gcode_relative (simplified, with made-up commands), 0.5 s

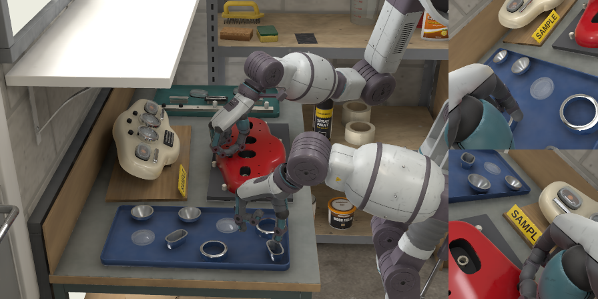R 541 21 51, 0 1 -100, 87 50 1, 0, tips 23 49 130, 29 64 132, 9 54 82. L 453 386 67, 0 0 -100, -90 43 0, 41, tips 22 -16 153, 21 -100 155, 8 -54 93. Base. Camera 451 1592 925, 6 -88 -48, -100 -6 -1

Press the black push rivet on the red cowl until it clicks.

T1 G91 G1 X0.6 Y0.9 Z19.6 A0.0 B0.0 C0.0 S0.5
T1 M100 (thumb) -2.5 -25.8 10.4
T1 M100 (index) -4.7 27.6 10.7
T1 M100 (middle) 0.0 -0.8 9.9
T2 G91 G1 X0.0 Y0.0 Z0.0 A0.0 B0.0 C0.0 S41.5
